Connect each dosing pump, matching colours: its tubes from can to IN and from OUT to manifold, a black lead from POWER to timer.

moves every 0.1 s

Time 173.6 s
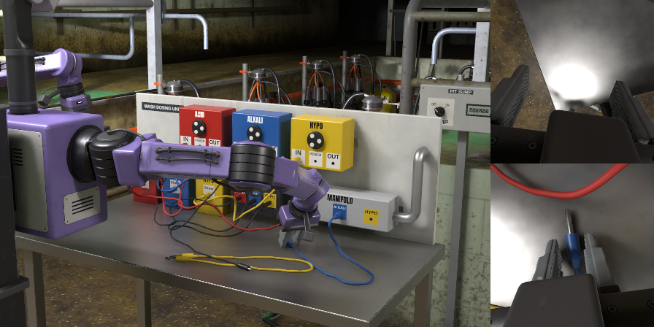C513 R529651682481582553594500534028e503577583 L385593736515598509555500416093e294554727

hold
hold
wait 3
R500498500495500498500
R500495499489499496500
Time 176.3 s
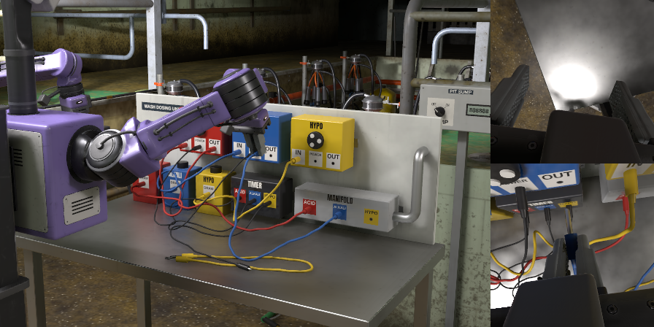C513 R509598709526586544587499451013e498544601 L385593736515598509555500416093e294555727

R506515519
R507507514503502498500
hold
R502500503
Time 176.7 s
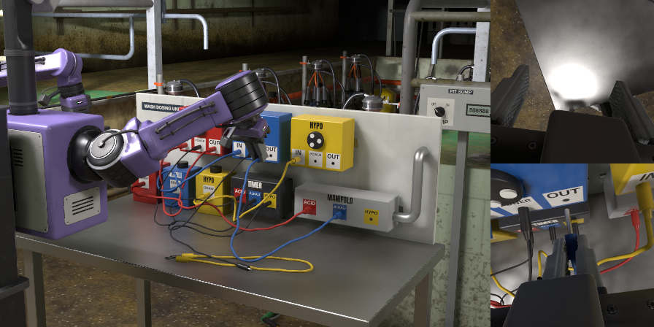C513 R511601715530582549585500448013e498545604 L385593736515598509555500416093e294555727

hold
hold
hold
R500501500
R501501500
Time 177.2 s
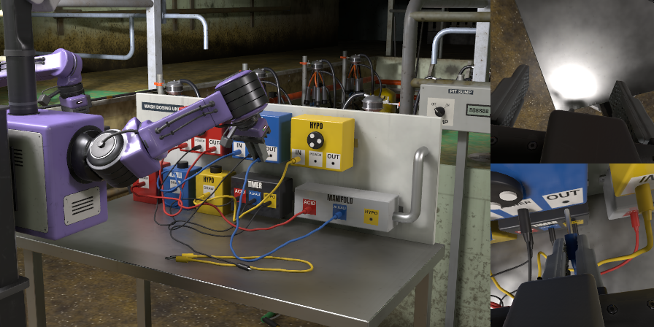C513 R512601715530582549585500448013e498545605 L385593736515598509555500416093e294555727

hold
hold
hold
hold
R501500502
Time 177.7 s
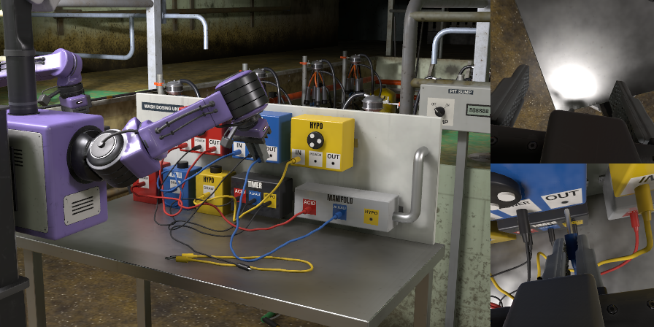C513 R512602715530582549585500448013e499545605 L385593736515598509555500416093e294555727

R502500505
R504500509
R505499510
R504499508
